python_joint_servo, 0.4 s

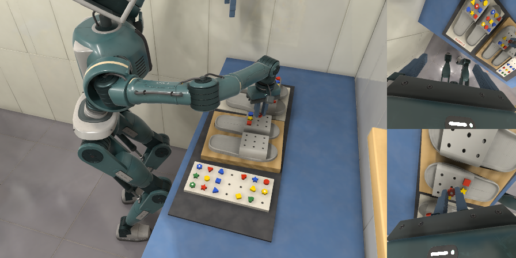R joints 103 27 -110 72 -75 81 -59, 562 -173 120, -1 0 -100, -98 -19 1, 18. L joints 141 23 -125 72 -44 97 -143, 485 167 383, 0 0 -100, 0 -100 0, 110. Torso joints 343. Base. Camera 242 -1096 971, 5 71 -70, 100 -9 -1
right.servo_j([1.792, 0.476, -1.922, 1.258, -1.301, 1.409, -1.033])
right.gripper.move(0.018)
left.servo_j([2.468, 0.401, -2.175, 1.254, -0.764, 1.697, -2.493])
left.gripper.move(0.110)
torso.move(0.343)
base.move(0.000, 0.000, 0.000)

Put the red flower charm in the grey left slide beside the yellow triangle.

right.servo_j([1.784, 0.474, -1.923, 1.255, -1.306, 1.404, -1.043])
right.gripper.move(0.013)
